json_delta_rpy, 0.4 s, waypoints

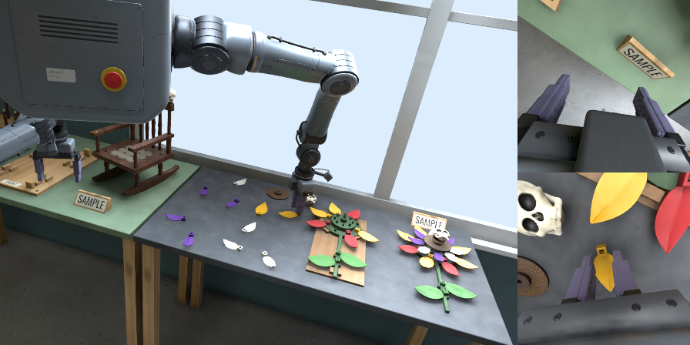R 235 -612 34, 0 0 -100, -99 -11 0, 27. L 250 170 123, 0 0 -100, 0 -100 0, 94. Base. Camera -874 -181 739, 87 -21 -45, -17 -98 13

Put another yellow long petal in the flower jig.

{"right": {"position": {"x": 0.2, "y": -1.0, "z": -17.1}, "rotation": {"roll": 0.0, "pitch": -0.1, "yaw": 0.4}}, "left": {"position": {"x": -0.1, "y": -0.5, "z": -0.1}}, "base": {"forward": -0.2, "left": 0.1, "turn_left": 0.0}}
